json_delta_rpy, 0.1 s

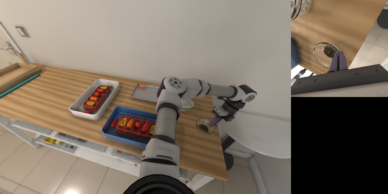R 712 -238 5, -17 29 -94, 47 -82 -33, 3. Base. Head 16 43. Camera 250 22 562, 71 20 -68, 27 -96 0

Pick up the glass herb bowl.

{"arm": {"position": {"x": -0.3, "y": 0.4, "z": 3.5}, "rotation": {"roll": 0.3, "pitch": -0.1, "yaw": 0.0}, "grip": 0.00}}
